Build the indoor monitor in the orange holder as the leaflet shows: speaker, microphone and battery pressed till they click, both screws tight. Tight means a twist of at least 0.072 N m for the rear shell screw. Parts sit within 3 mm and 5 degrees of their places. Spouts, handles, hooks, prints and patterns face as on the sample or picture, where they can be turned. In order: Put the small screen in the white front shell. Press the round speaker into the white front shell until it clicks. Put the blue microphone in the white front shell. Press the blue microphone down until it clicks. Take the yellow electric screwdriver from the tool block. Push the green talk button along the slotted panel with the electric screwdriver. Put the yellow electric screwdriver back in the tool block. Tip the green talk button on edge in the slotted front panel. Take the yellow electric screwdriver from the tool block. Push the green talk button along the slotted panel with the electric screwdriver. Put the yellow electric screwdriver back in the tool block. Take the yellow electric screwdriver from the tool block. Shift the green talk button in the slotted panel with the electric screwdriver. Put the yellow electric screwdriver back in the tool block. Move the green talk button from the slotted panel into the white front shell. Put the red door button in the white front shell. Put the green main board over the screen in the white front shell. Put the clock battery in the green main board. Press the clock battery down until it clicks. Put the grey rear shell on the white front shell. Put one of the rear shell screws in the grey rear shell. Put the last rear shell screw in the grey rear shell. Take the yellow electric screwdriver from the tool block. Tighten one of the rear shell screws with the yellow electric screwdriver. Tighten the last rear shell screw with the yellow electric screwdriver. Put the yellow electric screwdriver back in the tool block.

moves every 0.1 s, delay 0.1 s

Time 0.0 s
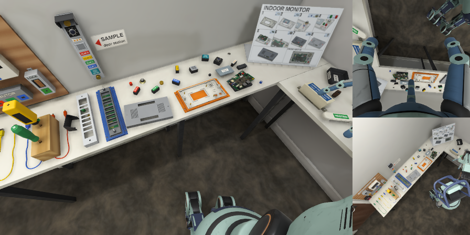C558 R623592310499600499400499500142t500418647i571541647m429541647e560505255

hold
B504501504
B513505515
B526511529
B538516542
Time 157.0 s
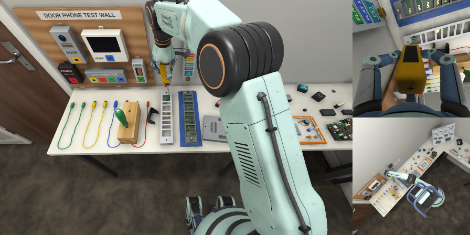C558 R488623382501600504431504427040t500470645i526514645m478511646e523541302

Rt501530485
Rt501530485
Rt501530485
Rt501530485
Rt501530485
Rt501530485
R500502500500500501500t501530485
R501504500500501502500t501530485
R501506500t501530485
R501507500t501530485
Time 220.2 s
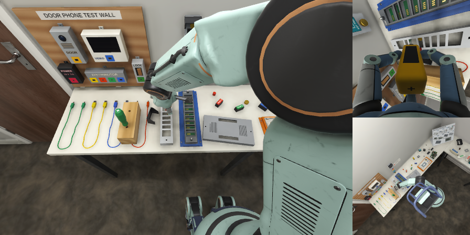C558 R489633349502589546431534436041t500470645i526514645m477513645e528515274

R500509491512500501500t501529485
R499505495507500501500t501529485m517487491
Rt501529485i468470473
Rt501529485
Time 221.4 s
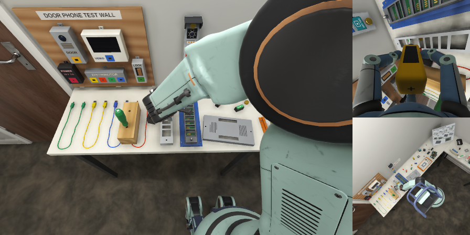C558 R489636346501582557431542441041t500470645i526514645m477513645e527515274

R501496500497500499500t501529485i468470473
R501492501494500499500t501529485
R501486505491500500500t501530485
R501482510487501500500t501530485
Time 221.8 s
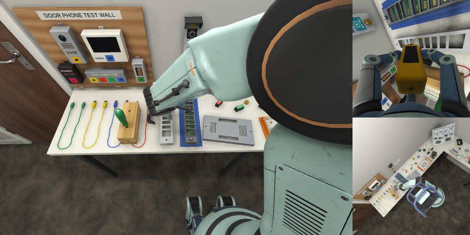C558 R490633347502586550431538438041t500470645i526514645m477513645e529514273

R501478515485500501500t501530485
R500479519484500501500t501529485
R500481525483500501500t501529485
R499485529482499501500t501530485
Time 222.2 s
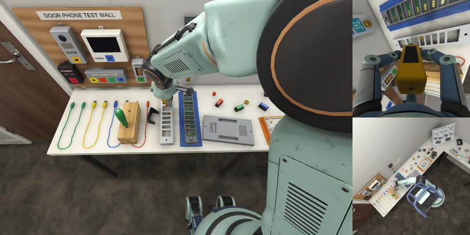C558 R490625353502595532430524432041t500470645i526514645m477513645e531515275

R499491532483499501500t501530485
R500496532484500501500t501530485
R500499526487500501500t501530485
R500501519491500500500t501530485
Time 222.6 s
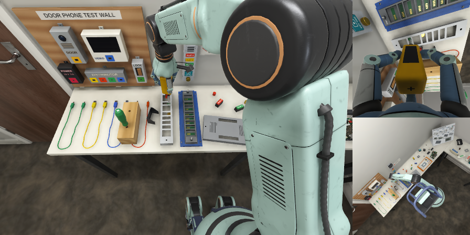C559 R490622367500600504430503428041t500470645i526514645m477512645e527528292

R500501511496500500500t501530485
Rt501530485i467471473
Rt501530485
Rt501530485
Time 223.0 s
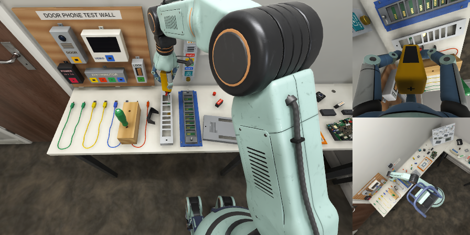C558 R490623370500600500430500428041t500470645i526514645m477512645e526532295

Rt501530485
Rt501530485
Rt501530485
Rt501530485
Rt501530485
Rt501530485
R500500501499500500500t501530485
R499503505496499499500t501530485
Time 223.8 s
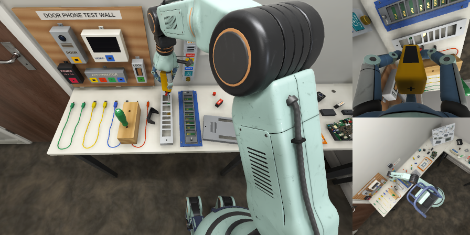C558 R490622370500600501430500428041t500470645i526514645m477512645e526531295

R499506509494499499500t501530485
R499509510493500500500t501530485
R500508508494500500500t501530485
R501506504t501530485
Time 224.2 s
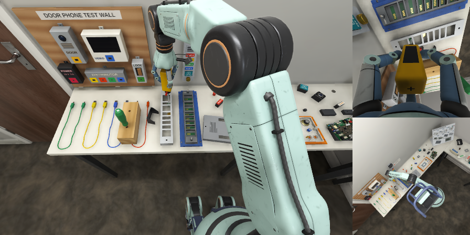C559 R489626373500600491431494428041t500470645i526514645m477512645e524541302

R500503500t501530485
R500502499t501530485
R500501498501500500500t501530485
R500501497502500500500t501530485
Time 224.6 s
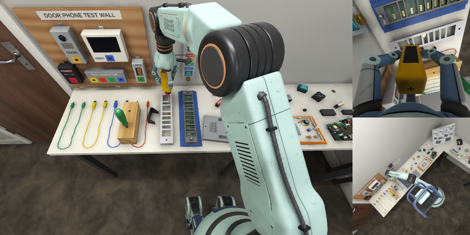C558 R490627373500600491431494428041t500470645i526514645m477512645e524541303

R500501496503500500500t501530485
R500501496504500500500t501530485
R500501495504500500500t501530485
R501501494505500500500t501530485
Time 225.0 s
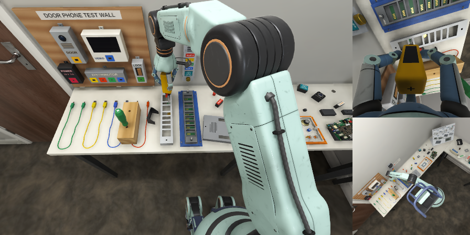C558 R489628372500600496431497428041t500470645i526514645m477512645e524537300

R501502491507500500500t501530485
R500502487511500500500t501530485
R499502483514500500500t501530485
R499503481515500499500t501530485
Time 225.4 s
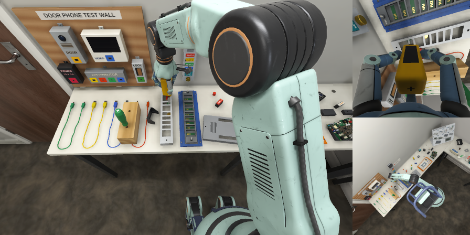C559 R490629367501599511431509428041t500470645i526514645m477512645e526528291

R499504480516500499500t501530485
R499505480516500499500t501530485
R499505481515500499500t501530485m517487491
R499507483514500500500t501530485
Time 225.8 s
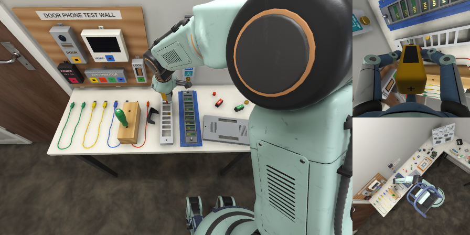C558 R489631359502594535431527432041t500470645i526514645m477512645e527519281

R499507485513500500500t501530485
R499506488510500500500t501530485
R499504492507500500500t501530485
R500502497t501530485
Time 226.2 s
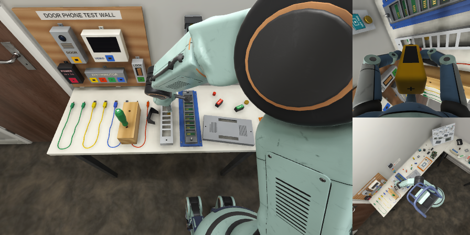C558 R489634354502588548432536437041t500470645i526514645m477512645e527517278

R501499500t501530485
R501495502497501500500t501530485
R500491504494501500500t501530485
R500487509490500500500t501530485
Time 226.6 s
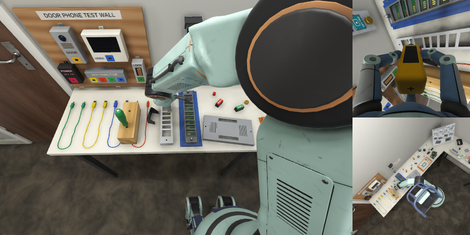C558 R489632355502589546431534436041t500470645i526514645m477512645e528517277

R501484513487500500500t501530485
R501482515486500500500t501530485
R501482516486500501500t501530485
R501484519485500501500t501530485
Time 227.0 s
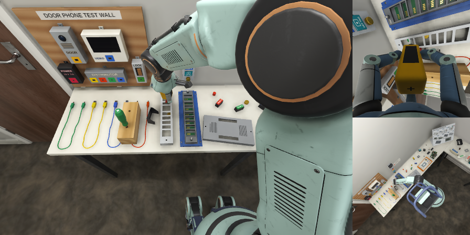C558 R489625361502596526431520431041t500470645i526514645m477512645e528519281

R501486523485499501500t501530485
R500491527486499501500t501530485
R500496528487500501500t501530485
R500500525489500500500t501530485
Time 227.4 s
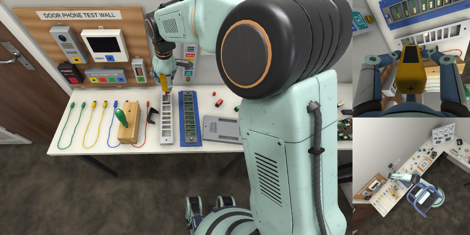C558 R489621369500600507431505428041t500470645i526514645m477512645e527527290

R500502521492500500500t501530485
R500502512t501530485
Rt501530485
Rt501530485
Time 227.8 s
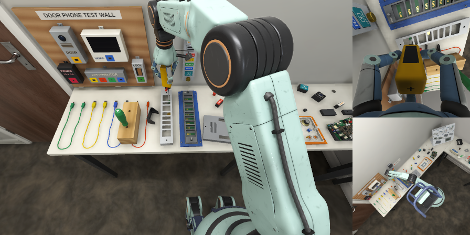C559 R489622376500600497431498428041t500470645i526514645m477512645e524539301

R500499500t501530485
Rt501530485
Rt501530485
Rt501530485
Rt501530485
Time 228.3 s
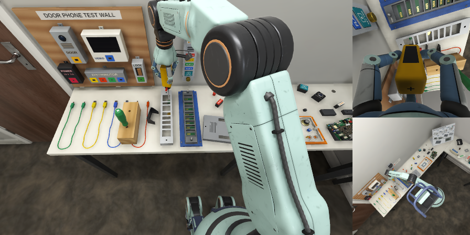C558 R489622376500600498431498428041t500470645i526514645m477512645e524539301

Rt501530485
Rt501530485
R500499498t501530485
R499498489505500499500t501530485
R497497478511500498500t501530485
R494498469515500496500t501530485
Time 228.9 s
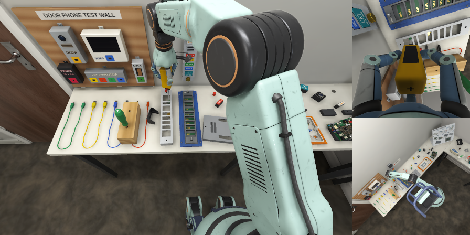C559 R489622372502600505431505428041t500470645i526514645m477512645e525531294

R492502466515500495500t501530485
R491506469515500494500t501530485
R491510473515500493500t501530485
R491513478514500493500t501530485
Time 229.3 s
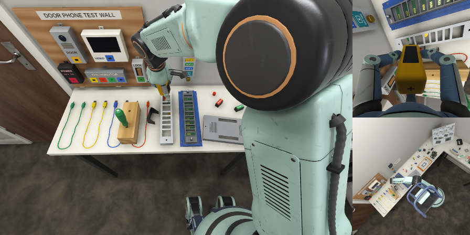C558 R486624360511595528433528432041t500470645i526514645m477512645e524521282

R491515482513500494500t501530485
R492516487512501495500t501530485i467470473
R494517491511501495500t501530485
R494517494510500496500t501530485
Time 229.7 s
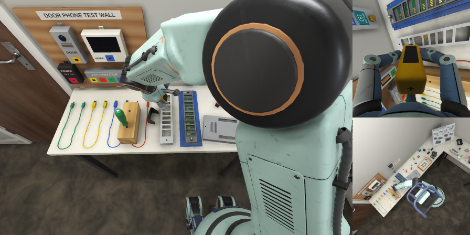C558 R483631354519587545436546439041t500470645i526514645m477512645e519521279

R495516496509500497500t501530485
R496513496508500497500t501530485
R496510495507500497500t501530485
R496507495506500497500t501530485
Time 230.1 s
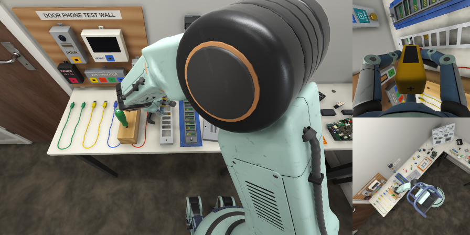C558 R481637352522580556438556445041t500470645i526514645m477512645e514524280

R497506495506500497500t501530485
R498506495506500497500t501530485
R497505496505500498500t501530485
R498503497503500499500t501530485i468471474
